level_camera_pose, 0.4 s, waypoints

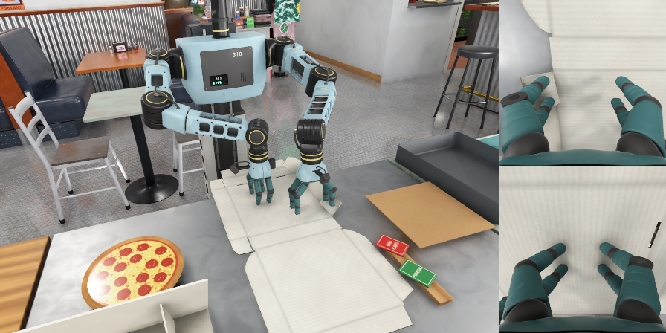R 5 604 869, 0 100 0, -30 0 96, 47, tips 18 -31 131, 19 31 131, -19 31 131, -19 -32 131. L 156 575 771, 4 99 -14, -96 -1 -29, 93, tips 19 54 131, 19 -55 131, -19 -53 131, -19 54 131. Base. Camera 622, -2 50 87, 100 5 0
R501651467500600500470500596047t500500500i500500500m500500500r500500500 L539644443504599486404499471093t500500500i500500500m500500500r500500500 B500500500

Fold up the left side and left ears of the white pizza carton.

R501654467500600500471500596049t501499500i500502501m500504501 L541644443503599488404500471090t500499500i500501500m500498500
